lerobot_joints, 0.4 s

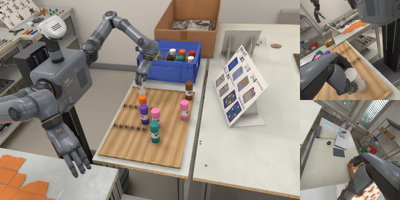R joints 77 119 -58 96 -85 78 -150, 481 -479 1228, -1 1 -100, 87 -49 -1, 96, tips 17 -13 122, 29 106 123, 6 107 125, -18 107 121. L joints 69 110 -69 128 143 -68 -62, 377 269 1019, -17 -1 -99, -3 100 0, 42, tips 16 -17 124, 26 -76 125, 6 -75 125, -13 -40 67. Torso joints 653. Camera 957 -864 1895, -33 70 -63, 93 36 -8
{"right_j1.pos": 77.3, "right_j2.pos": 119.0, "right_j3.pos": -58.1, "right_j4.pos": 96.4, "right_j5.pos": -85.4, "right_j6.pos": 77.6, "right_j7.pos": -149.5, "right_grip.pos": 100, "right_thumb_x.pos": 16.9, "right_thumb_y.pos": -12.7, "right_thumb_z.pos": 121.9, "right_index_x.pos": 29.1, "right_index_y.pos": 106.0, "right_index_z.pos": 123.5, "right_middle_x.pos": 5.6, "right_middle_y.pos": 107.0, "right_middle_z.pos": 124.6, "right_ring_x.pos": -18.0, "right_ring_y.pos": 106.8, "right_ring_z.pos": 121.1, "left_j1.pos": 68.8, "left_j2.pos": 109.8, "left_j3.pos": -68.8, "left_j4.pos": 127.7, "left_j5.pos": 142.9, "left_j6.pos": -67.7, "left_j7.pos": -62.1, "left_grip.pos": 44, "left_thumb_x.pos": 16.5, "left_thumb_y.pos": -17.0, "left_thumb_z.pos": 123.8, "left_index_x.pos": 26.1, "left_index_y.pos": -75.6, "left_index_z.pos": 125.0, "left_middle_x.pos": 5.6, "left_middle_y.pos": -75.4, "left_middle_z.pos": 124.8, "left_ring_x.pos": -13.1, "left_ring_y.pos": -40.4, "left_ring_z.pos": 66.5, "t1.pos": 652.5}

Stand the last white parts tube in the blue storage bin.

{"right_j1.pos": 77.3, "right_j2.pos": 118.9, "right_j3.pos": -58.1, "right_j4.pos": 96.4, "right_j5.pos": -85.4, "right_j6.pos": 77.6, "right_j7.pos": -149.5, "right_grip.pos": 100, "right_thumb_x.pos": 16.8, "right_thumb_y.pos": -12.7, "right_thumb_z.pos": 121.9, "right_index_x.pos": 29.1, "right_index_y.pos": 105.9, "right_index_z.pos": 123.5, "right_middle_x.pos": 5.6, "right_middle_y.pos": 107.0, "right_middle_z.pos": 124.6, "right_ring_x.pos": -18.0, "right_ring_y.pos": 106.8, "right_ring_z.pos": 121.1, "left_j1.pos": 68.8, "left_j2.pos": 109.8, "left_j3.pos": -68.8, "left_j4.pos": 127.7, "left_j5.pos": 142.9, "left_j6.pos": -67.7, "left_j7.pos": -62.1, "left_grip.pos": 25, "left_thumb_x.pos": 17.3, "left_thumb_y.pos": -22.1, "left_thumb_z.pos": 123.0, "left_index_x.pos": 25.9, "left_index_y.pos": -70.3, "left_index_z.pos": 124.2, "left_middle_x.pos": 5.6, "left_middle_y.pos": -70.6, "left_middle_z.pos": 124.0, "left_ring_x.pos": -13.2, "left_ring_y.pos": -40.4, "left_ring_z.pos": 66.6, "t1.pos": 652.5}
